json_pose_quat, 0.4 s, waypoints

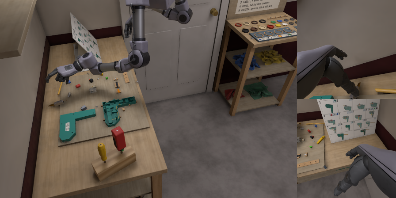R 222 -64 1048, -37 44 -82, 92 6 -39, 96, tips 15 -12 123, 26 105 124, 5 106 125, -16 106 122, -40 102 103. L 438 521 1011, 48 36 -80, -44 -69 -57, 96, tips 15 12 123, 26 -105 124, 5 -106 125, -11 -40 67, -27 -37 60. Base. Camera -475 1311 1846, 29 -67 -68, -93 -37 -4
{"right": {"position": [0.222, -0.064, 1.048], "rotation": [0.299, -0.686, -0.663, -0.019], "gripper": 0.096, "thumb": [0.015, -0.012, 0.123], "index": [0.026, 0.105, 0.124], "middle": [0.005, 0.106, 0.125], "ring": [-0.016, 0.106, 0.122], "little": [-0.040, 0.102, 0.103]}, "left": {"position": [0.438, 0.521, 1.011], "rotation": [0.258, -0.902, 0.296, -0.182], "gripper": 0.096, "thumb": [0.015, 0.012, 0.123], "index": [0.026, -0.105, 0.124], "middle": [0.005, -0.106, 0.125], "ring": [-0.011, -0.040, 0.067], "little": [-0.027, -0.037, 0.060]}, "base": [0.000, 0.000, 0.000]}

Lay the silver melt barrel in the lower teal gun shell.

{"left": {"position": [0.416, 0.537, 0.995], "rotation": [0.232, -0.927, 0.215, -0.203], "ring": [-0.011, -0.040, 0.066], "little": [-0.027, -0.038, 0.060]}}
